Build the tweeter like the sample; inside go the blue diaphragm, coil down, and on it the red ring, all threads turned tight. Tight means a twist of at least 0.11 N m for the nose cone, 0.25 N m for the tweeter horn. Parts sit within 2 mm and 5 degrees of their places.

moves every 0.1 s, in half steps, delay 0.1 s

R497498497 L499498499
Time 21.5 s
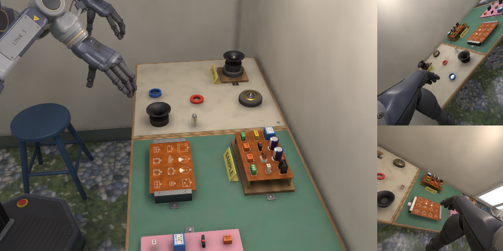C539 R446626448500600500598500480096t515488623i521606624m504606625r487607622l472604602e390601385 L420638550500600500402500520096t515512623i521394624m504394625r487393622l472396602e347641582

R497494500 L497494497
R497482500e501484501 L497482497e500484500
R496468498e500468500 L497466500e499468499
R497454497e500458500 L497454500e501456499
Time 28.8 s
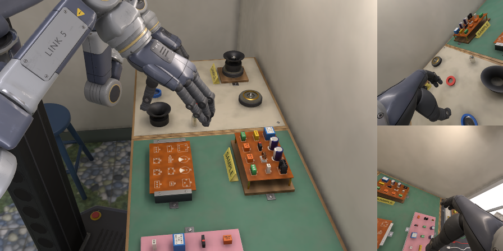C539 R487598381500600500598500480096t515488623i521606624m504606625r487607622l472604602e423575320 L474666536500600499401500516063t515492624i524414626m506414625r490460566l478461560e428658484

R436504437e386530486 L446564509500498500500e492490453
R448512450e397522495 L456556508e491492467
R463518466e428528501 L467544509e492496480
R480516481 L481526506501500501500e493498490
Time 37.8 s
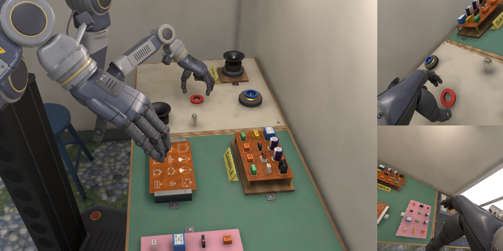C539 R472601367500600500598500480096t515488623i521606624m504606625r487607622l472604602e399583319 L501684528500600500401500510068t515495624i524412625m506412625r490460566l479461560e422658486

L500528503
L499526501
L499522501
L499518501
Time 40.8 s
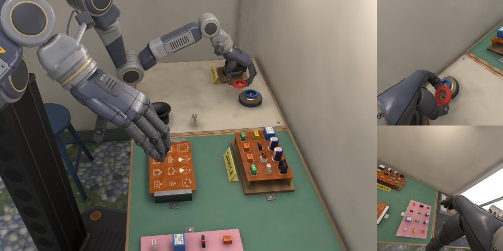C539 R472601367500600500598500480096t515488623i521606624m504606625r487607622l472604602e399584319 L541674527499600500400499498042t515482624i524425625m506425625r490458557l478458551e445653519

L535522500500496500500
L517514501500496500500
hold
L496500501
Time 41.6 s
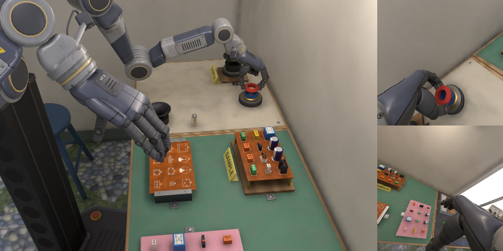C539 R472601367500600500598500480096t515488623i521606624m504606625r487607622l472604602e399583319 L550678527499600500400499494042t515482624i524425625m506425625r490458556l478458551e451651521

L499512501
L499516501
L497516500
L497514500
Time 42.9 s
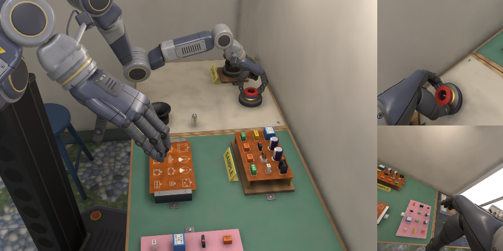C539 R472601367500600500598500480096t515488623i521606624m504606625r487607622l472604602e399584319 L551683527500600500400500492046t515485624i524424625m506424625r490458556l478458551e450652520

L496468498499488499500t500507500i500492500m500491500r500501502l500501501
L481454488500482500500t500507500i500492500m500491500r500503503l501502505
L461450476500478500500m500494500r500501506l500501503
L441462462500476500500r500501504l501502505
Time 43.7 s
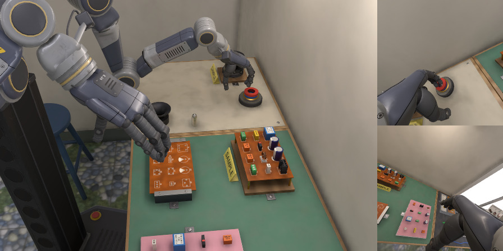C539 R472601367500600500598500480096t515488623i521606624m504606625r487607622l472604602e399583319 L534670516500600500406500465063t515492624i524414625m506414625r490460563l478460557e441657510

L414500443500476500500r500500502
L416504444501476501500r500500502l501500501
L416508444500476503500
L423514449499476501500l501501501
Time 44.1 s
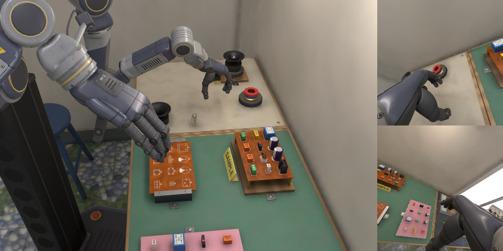C539 R472601367500600500598500480096t515488623i521606624m504606625r487607622l472604602e399583319 L515670503501600500415501448063t515493624i524414625m506414625r490460565l478460559e425659498

L431518455499478501500e434488461
L447522467500480503500e449486468
L467524479501482501500e465490480
L483518491500490500500e483496494
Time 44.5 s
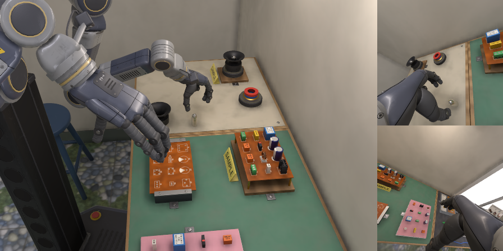C539 R472601366500600500598500480096t515488623i521606624m504606625r487607622l472604602e399583319 L500674493500600500425500433063t515493624i524414625m506414625r490460566l479461560e411656489

L494506497e496500501
L499500501
hold
hold
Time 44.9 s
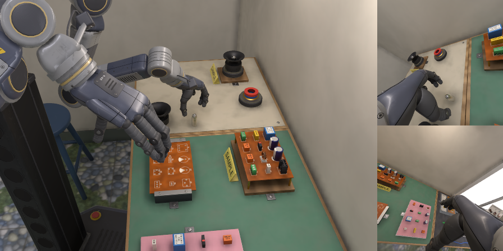C539 R472601367500600500598500480096t515488623i521606624m504606625r487607622l472604602e399583319 L499676492500600500428500430063t515493624i524414625m506414625r490460566l479461560e408655488

hold
L500514500t500491500i500509500m500508500
L501528501t500487500i500512500m500512500
L500534503t500488500i500512500m500512500
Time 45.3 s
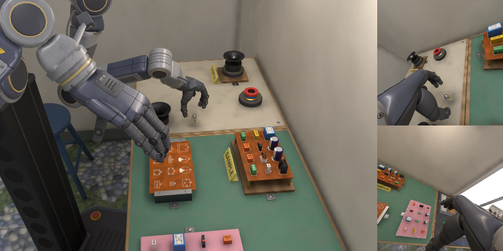C539 R472601366500600500598500480096t515488623i521606624m504606625r487607622l472604602e399583319 L499678491500600500428500430054t515488624i524419625m506418625r490460566l479461560e408655488

L499534501t500494500i500503500
L499530501t500497500i500502500m500502500r500500499l500500499
L499522501t500499500i500503500m500503500r500499500l500499500
L499512501t500497500i500505500m500503500
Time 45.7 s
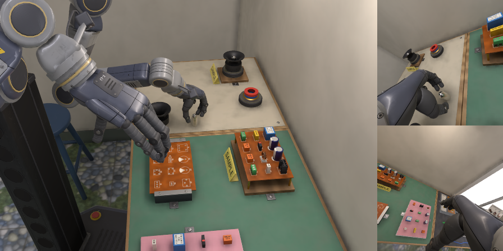C539 R472601366500600500598500480096t515488623i521606624m504606625r487607622l472604602e399583319 L499685491500600500428500430037t515479624i524426625m506427625r490460566l479461559e405654486

Li500501500
Lt501490498i499504499m500504498r500500498l500500498
Lt500498500i500502500m500501500r500501500l500501500
Lt500499500i500503500m500503500
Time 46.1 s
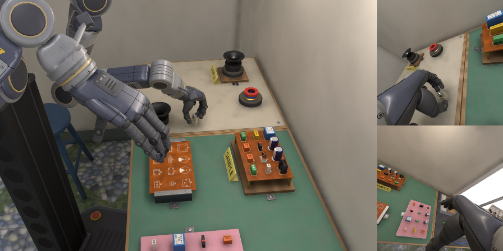C539 R472601366500600500598500480096t515488623i521606624m504606625r487607622l472604602e399583319 L499686491500600500428500430026t515473624i524432625m506432625r490460565l479461559e404654486

Lt499499501i500503501m500503501r500500501
Lt500497500i500504500m500504500
Lt500496500i500505500m500504500
Lt500496500i500506500m500505500
Li500505500m500504500
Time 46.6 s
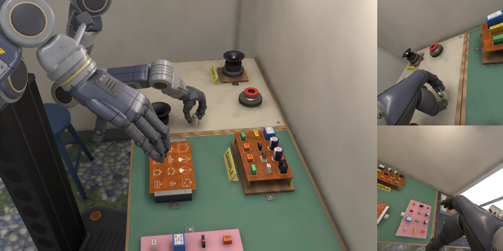C539 R472601366500600500598500480096t515488623i521606624m504606625r487607622l472604602e399583319 L499686491500600500428500430020t515471624i524436625m506436625r490460566l479461560e404654486

Lt500497500i500506500m500505500
Lt500498500i500506500m500505500
Lt500497499i500502499m500501499
Lt501489497i499504498m500503498r500500498l500499498
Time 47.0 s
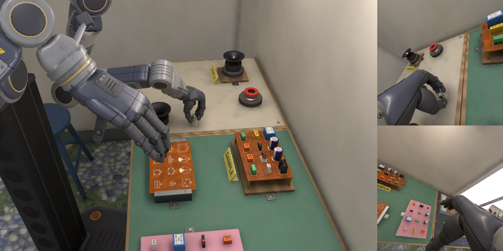C539 R472601366500600500598500480096t515488623i521606624m504606625r487607622l472604602e399583319 L499686491500600500428500430013t515470625i524441626m506441626r490460566l479461560e404654486

Lt502481494i498507497m500506497r500500497l501500497
Lt502480493i498509496m500508496r500500497l501500497
L499496501i498510496m500509496r500500497l501499497
L501480504500496500500m499510496r500500497l501500497
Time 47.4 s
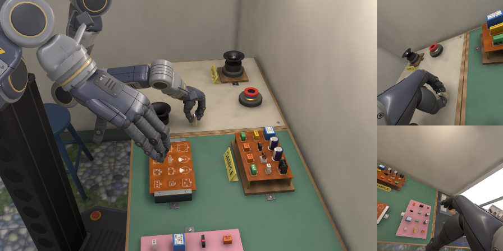C539 R472601366500600500598500480096t515488623i521606624m504606625r487607622l472604602e399583319 L499686491500600500428500430011t515467624i524441625m506440625r490460563l479461557e404654486

L508464509500490500500r500500497l500500498
L526452519500484500500r500500497l500500498
L543446531500480500500
L558450542499480501500r500499498l500499498
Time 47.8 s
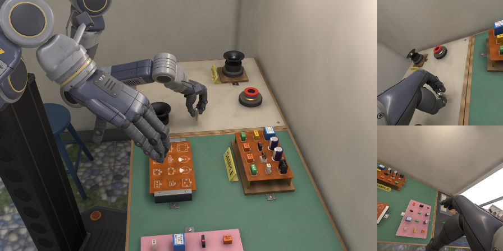C539 R472601366500600500598500480096t515488623i521606624m504606625r487607622l472604602e399583319 L502679493500600500434500425010t515467624i524442625m505441625r490460560l479461554e412657490

L567460549499480501500
L574468554500480500500
L576476555500478500500r499499499l500499499
L577482557500478500500
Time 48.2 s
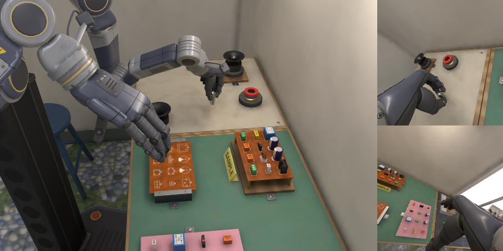C539 R473601367500600500598500480096t515488623i521606624m504606625r487607622l472604602e399584319 L519669505500600500448500415010t515467624i524442625m505441625r490459558l479460552e445656510

L579488555499480499500
L580494554500480497500r500499499l500499499
L579500555501480499500e568462524
L572506551500480500500e562462519
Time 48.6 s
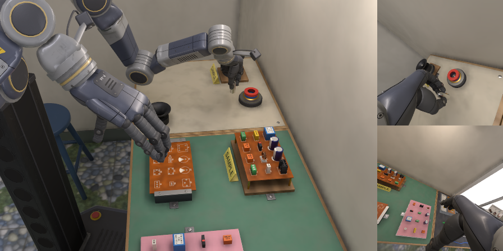C539 R472601367500600500598500480096t515488623i521606624m504606625r487607622l472604602e399583319 L537668517500600500463500407010t515467624i524442625m505441625r490458557l478458551e461648516

L562512546499480499500e552466509
L544520533500482497500e538476503
L528522521501484499500
L512514510
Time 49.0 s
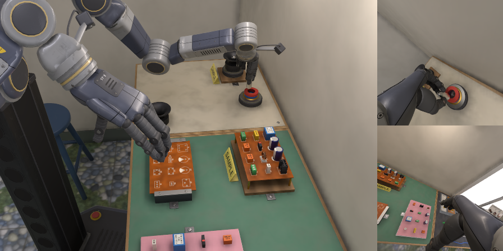C539 R473601367500600500598500480096t515488623i521606624m504606625r487607622l472604602e399583319 L549671525500600499476499403010t515467624i524442625m505441625r490458556l478458551e469643518

hold
hold
hold
L499508501
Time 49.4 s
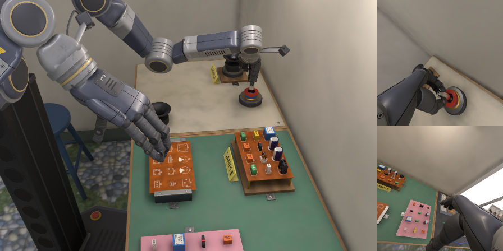C539 R472601367500600500598500480096t515488623i521606624m504606625r487607622l472604602e399583319 L550672526500600500479500402010t515467624i524442625m505441625r490458556l478458551e471642518

L500516500
L499522499
L497522500
L497518500
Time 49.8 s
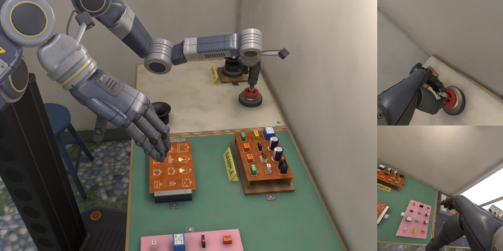C539 R472601367500600500598500480096t515488623i521606624m504606625r487607622l472604602e399583319 L551676526500600500479500402010t515467624i524442625m505441625r490458556l478458551e470643517

L497512500
L499506501
Lt500482494r500499499
hold
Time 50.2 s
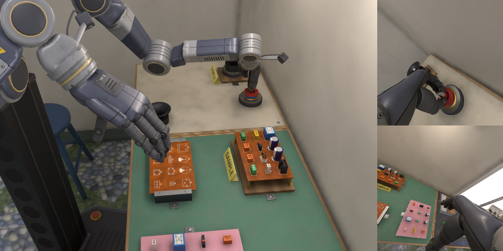C539 R472601367500600500598500480096t515488623i521606624m504606625r487607622l472604602e399583319 L551678526500600500479500402010t515467624i524442625m505441625r490458556l478458551e469643517

hold
L497504503500510500500
L497506503500526500500
L497506503500556500500
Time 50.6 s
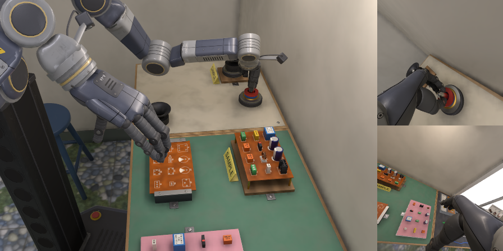C539 R472601366500600500598500480096t515488623i521606624m504606625r487607622l472604602e399583319 L551678526500600500473500404010t515467624i524442625m505441625r490457556l478458551e469644517

L497506503499582501500
L496506504499594501500e433524524
L497506503500598500500
L497506503500598500500
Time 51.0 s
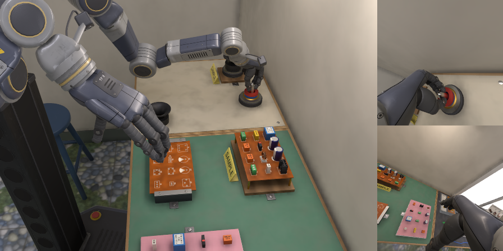C539 R472601366500600500598500480096t515488623i521606624m504606625r487607622l472604602e399584319 L551678526499600500422499437010t515467624i524442625m505442625r490457556l478458551e457649521

L497506503500596500500
L497506503499596499500e484486542
L497506503499598499500
L498506504500598500500
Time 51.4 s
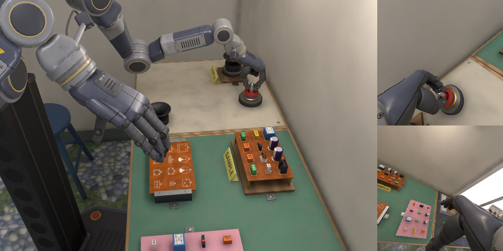C539 R472601367500600500598500480096t515488623i521606624m504606625r487607622l472604602e399583319 L551679526500600500401500515010t515467624i524442625m505441625r490457556l478458551e451647531

L498506504499596501500
L498506504499596501500
L498506504499598499500
L498506504499598499500
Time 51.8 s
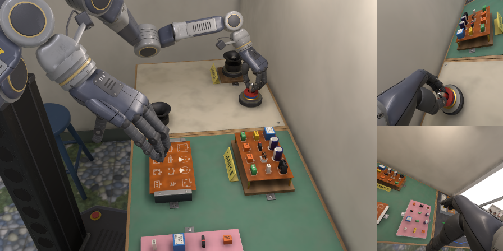C539 R472601367500600500598500480096t515488623i521606624m504606625r487607622l472604602e399583319 L550679526499600501430499571010t515467624i524442625m505441625r490457556l478458551e458639538

L499504501500590500500
L499504501499556501500
L499504501497520500500
hold
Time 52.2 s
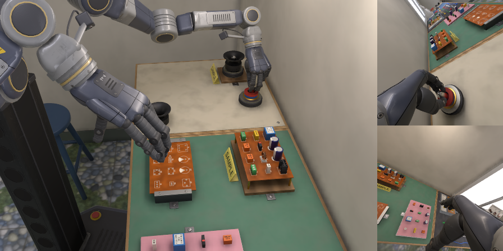C539 R473601367500600500598500480096t515488623i521606624m504606625r487607622l472604602e399583319 L551679526500600500475500597010t515467624i524442625m505442625r490457556l478458551e473626539

hold
L499502501t500486496i498508498m500507497
L499496501t500495499i499503499m500502499
L499484501500494500500t500501500i500499500m500499500
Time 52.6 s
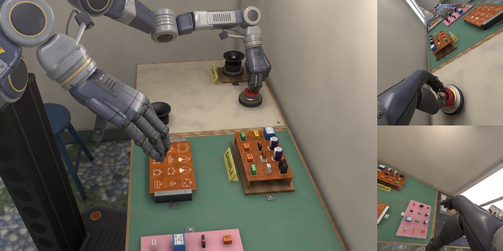C539 R472601367500600500598500480096t515488623i521606624m504606625r487607622l472604602e399583319 L550678526500600500475500597010t515467624i524442625m505441625r490457556l478458551e473626539

L499472501500484500500t500502500i500498500m500498500
L499474501500452500500t500503500i500497500m500497500
L496490501500418500500e428554504
L496498498500404500500t500501500r500500501
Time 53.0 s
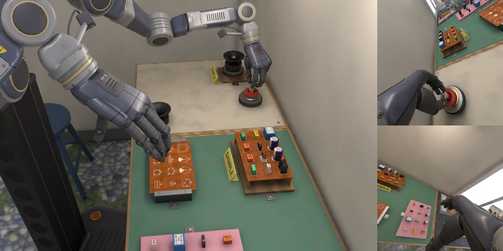C539 R472601367500600500598500480096t515488623i521606624m504606625r487607622l472604602e399583319 L551675527499600500442499582017t515470624i524438626m505438625r490457556l478458551e463633541

L499498499500404500500i500498500m500498500r500501502l500501501
L499498499500404500500m501498500r500502506l501502505
L499498499500402500500r500501504l500502504
L500498497500402500500i500499500r500501507l501502505
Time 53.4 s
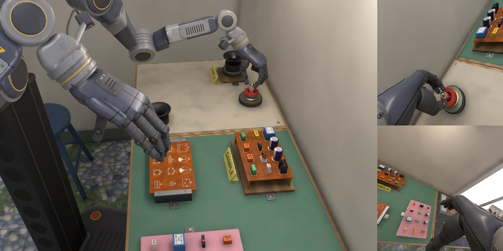C539 R472601367500600500598500480096t515488623i521606624m504606625r487607622l472604602e399583319 L550674527499600500402499520019t515470624i524436626m506436625r490459560l478460554e452645533

L499500499500402500500l500501504
L497500500500402500500r500501504l501501504
L499500501501402501500t500501500e532502473
L500502500501402501500r500500501
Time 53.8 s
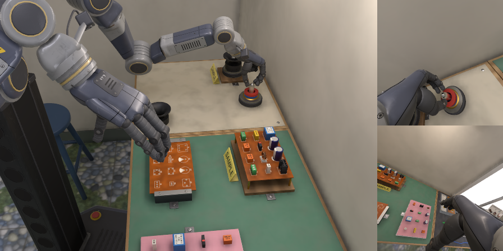C539 R472601367500600500598500480096t515488623i521606624m504606625r487607622l472604602e399583319 L550674526500600499410500457020t515470624i524436626m506435625r490460565l479461559e452649526

L500500500501402501500
L499500501501402501500
L497500500501408501500e576466476
L497498497501444501500
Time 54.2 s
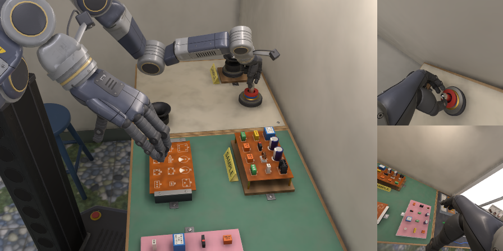C539 R473601367500600500598500480096t515488623i521606624m504606625r487607622l472604602e399583319 L551675527501600500471500404021t515471624i524436626m506435625r490460566l479461559e468644519

L497496500501480501500
hold
hold
hold
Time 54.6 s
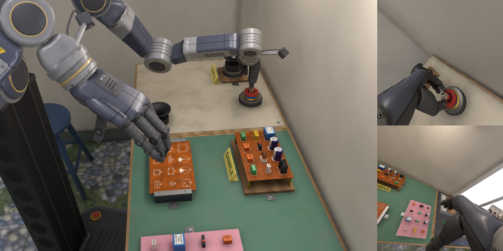C539 R472601367500600500598500480096t515488623i521606624m504606625r487607622l472604602e399584319 L550674527500600500480500402021t515471624i524436626m506435625r490460566l479461559e470642518

hold
L500502500
hold
hold
hold
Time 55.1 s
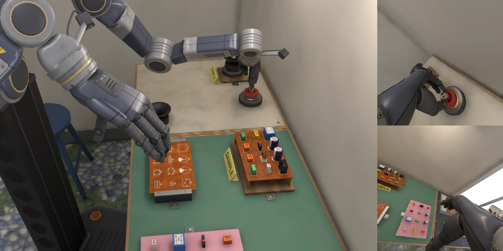C539 R472601367500600500598500480096t515488623i521606624m504606625r487607622l472604602e399584319 L551675526500600500479500402021t515471624i524436626m506435625r490460566l479461559e470642518

L497500500499502499500t500495500i500506500m500505500
hold
L499500501500504500500i500506500m500505500
Lt500496500i500506500m500505500
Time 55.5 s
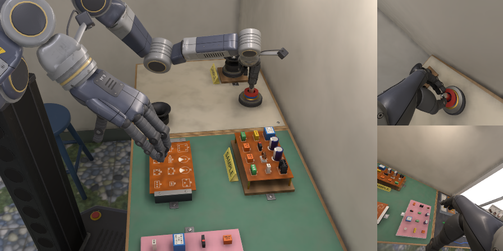C539 R472601367500600500598500480096t515488623i521606624m504606625r487607622l472604602e399584319 L551675526500600500478500402012t515468624i524441626m506440625r490460566l479461559e470643518

L500500500500502500500t500501500i500506500m500505500
L499500499500504500500i500501499m500505500
Lt501495499i499503499m500502499
L497502500500504500500t501488497i498506497m500504497r500500498l500499498
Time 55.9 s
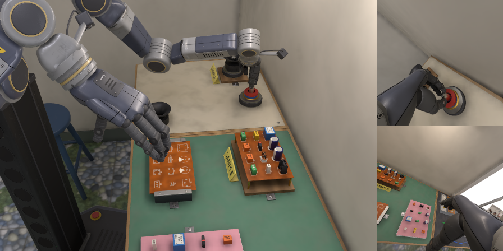C539 R472601367500600500598500480096t515488623i521606624m504606625r487607622l472604602e399584319 L551675527500600500475500403010t515468624i524443626m506443626r490460566l479461559e469643519

L499506499500514500500t502483495i498509497m499507496r500500497l501500497
L497508500499526501500m499508496l501500497
L497508500499554501500r500500497l501500497
L497508500499582501500r500500497
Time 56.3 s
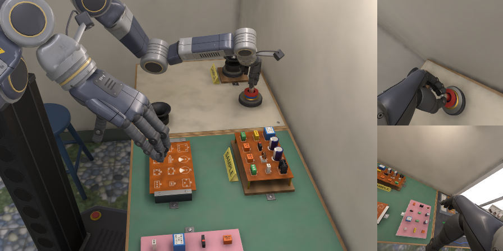C539 R472601367500600500598500480096t515488623i521606624m504606625r487607622l472604602e399584319 L551675526500600500460500408007t515466624i524444626m506443625r490460563l479461556e467644520

L497508500499592501500t501485495i498508497r500500497l500500498e434522526
L497508500500594500500r500500497l500500498e442514526
L497508500500596500500e454506527
L497508500499596501500r500499497l500499498e469496531
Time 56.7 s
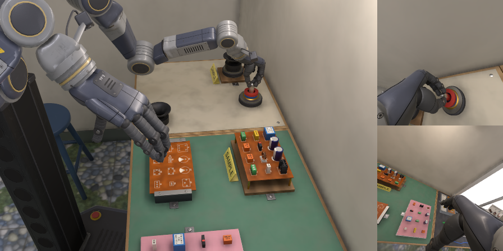C539 R472601367500600500598500480096t515488623i521606624m504606625r487607622l472604602e399584319 L551675526500600500407500464007t515466624i524445625m505443625r491460559l479461553e452648527

L496508501499594501500e486486538
L496508501500594500500e501476543
L496508501500594500500r499499499l500499499
L497508503499596501500
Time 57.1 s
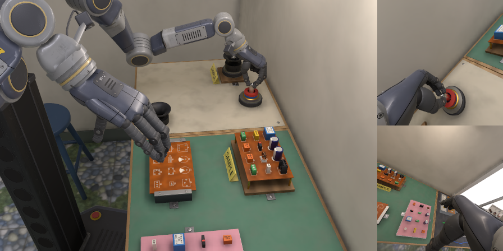C539 R472601367500600500598500480096t515488623i521606624m504606625r487607622l472604602e399584319 L551675526500600501403500525007t515466624i524445625m505443625r491459557l479460552e451645533

L497508503499596501500
L497508503499594501500t501485495r500499499l500499500
L497508503499594501500
L499508501500588500500
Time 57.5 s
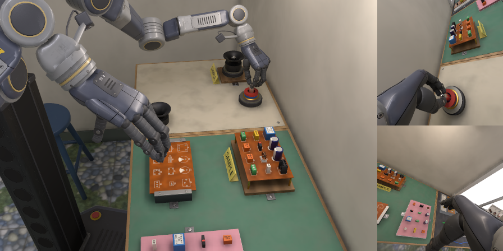C539 R472601367500600500598500480096t515488623i521606624m504606625r487607622l472604602e399584319 L551675526500600500444499583007t515466624i524445625m505443625r490458556l478459551e462634541

L499506501500556500500
hold
hold
hold
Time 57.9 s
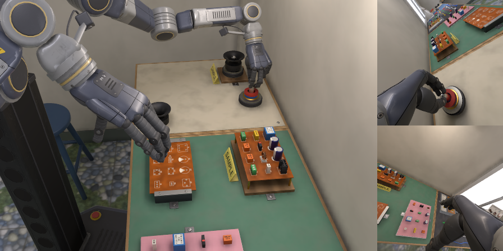C539 R472601367500600500598500480096t515488623i521606624m504606625r487607622l472604602e399584319 L551675526500600500474500597007t515466624i524445625m505443625r490458556l478458551e473625541

L499502501500494500500t500492498i499504499m500503499
L499498501500484500500t500501500i500501500m500501500
L499498501500452500500t500502500i500499500m500498500
L499500501500418500500t500503500i500497500m500497500e428556504
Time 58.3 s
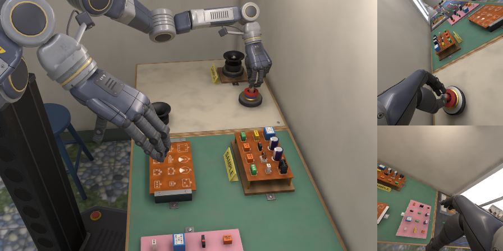C539 R473601367500600500598500480096t515488623i521606624m504606625r487607622l472604602e399583319 L551675526500600500458499591009t514468624i525444626m505443625r490458556l478458551e468630541

L497498503500404500500t501503500i500496500m500495500
L496498501500402500500
L499498499500402500500t501500500i500498500
L500498500500402500500t500499500
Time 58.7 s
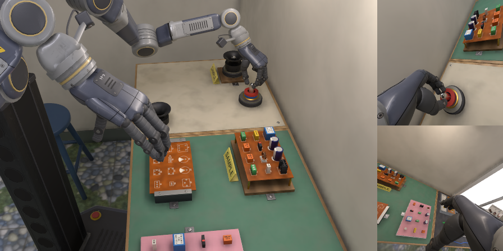C539 R472601367500600500598500480096t515488623i521606624m504606625r487607622l472604602e399583319 L550675526499600500407499538016t515470624i525440626m505438625r490458556l478458551e453642537

L500500500500402500500i500497500r500501501l500501501
L499500499501404499500i499497500m500499500r500503503l500500503
L497500500501404499500r500501506l500501504
L499500501500402500500m501499500r500501505l501503504e534500472
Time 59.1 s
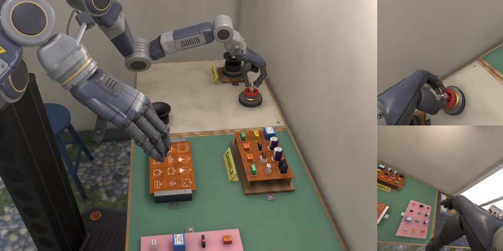C539 R472601367500600500598500480096t515488623i521606624m504606625r487607622l472604602e399583319 L551675526500600500403500474017t515469624i524437626m505437625r490460558l478459553e451647529

L499500501500402503500l501502504
L499500501501402501500r500500502l501501504
L499500501501400501500r500500502
L499498501501408501500r500500502e576466473
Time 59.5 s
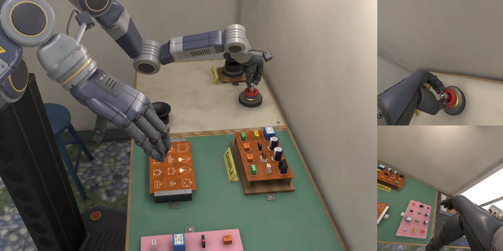C539 R472601367500600500598500480096t515488623i521606624m504606625r487607622l472604602e399583319 L551675527500600499455500410018t515469624i524436626m506437625r490460563l479461559e464645521

L499498499501444501500r500500502l500500501
Lr500500502
hold
L496498501500500500500
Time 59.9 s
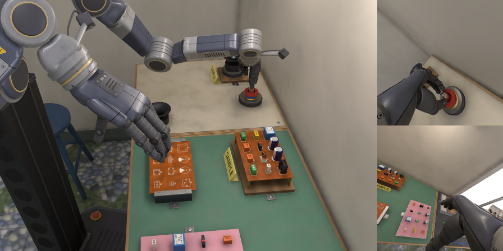C539 R473601367500600500598500480096t515488623i521606624m504606625r487607622l472604602e399583319 L551675526500600500479500402018t515469624i524436626m506437625r490460566l479461560e470642519

hold
Lt500496500i500506500m500505500
L500502500t500495500i500507500
L500500500500502500500t500495500i500507499m500506500
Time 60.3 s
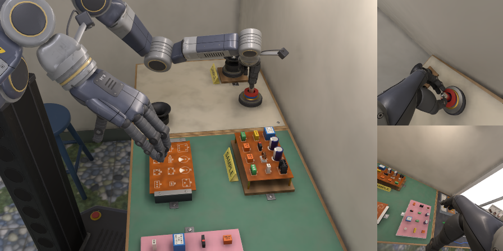C539 R472601367500600500598500480096t515488623i521606624m504606625r487607622l472604602e399583319 L551675526500600500479500402011t515467625i524441626m506440626r490460566l479461560e470642519

L499500501500504500500t500501500i500507499m500506500
Lt500496499i500503499m500502499
L497502500499504501500t501489496i499504498m499503497r500499498l500500498
Lt502483494i498506497m499505496r500500497l501500497
